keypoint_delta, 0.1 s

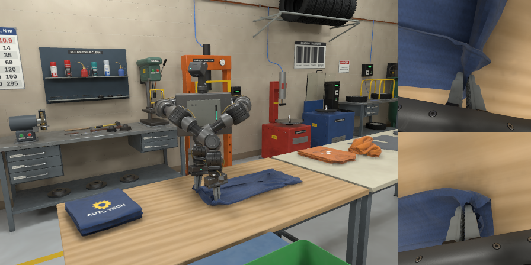R 71 589 1301, 6 100 3, -87 6 -49, 4. L -28 588 1461, -10 99 -6, -87 -12 -49, 8. Base. Camera 621, -1 19 98, 100 3 0

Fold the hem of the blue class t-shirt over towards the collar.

R506488503506498504514499508 L522489512485495492476498487 B500500500
